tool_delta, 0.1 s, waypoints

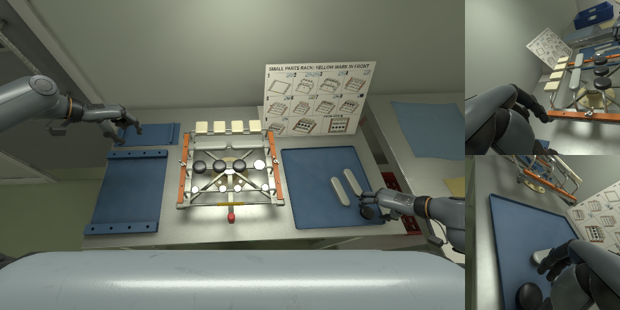R 487 710 190, 0 100 0, -74 0 67, 53, tips 17 12 123, 27 81 125, 6 82 125, -13 40 66. L -323 522 376, 23 97 -12, -76 11 -64, 24, tips 17 -18 124, 26 -74 125, 6 -44 75, -13 -40 66. Base. Head 0 60. Camera 753, 0 87 50, 100 0 0

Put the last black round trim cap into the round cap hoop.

R499500506500500500501t499499500i500500500r500499500 L500500500t500501500i500500500m500500500r500499500 B500500500 E504500
